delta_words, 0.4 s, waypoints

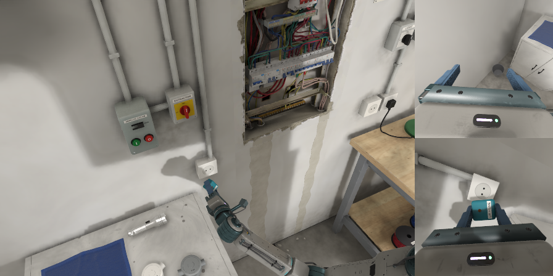R -69 948 727, -32 6 95, 41 91 8, 49. L -265 582 -402, -74 64 18, 43 25 87, 110. Camera 1103, -6 68 73, 100 9 0

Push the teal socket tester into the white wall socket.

R right 46 up 6 away 31 cw 22 tipleft 24 close 10 L right 0 tipaway 0
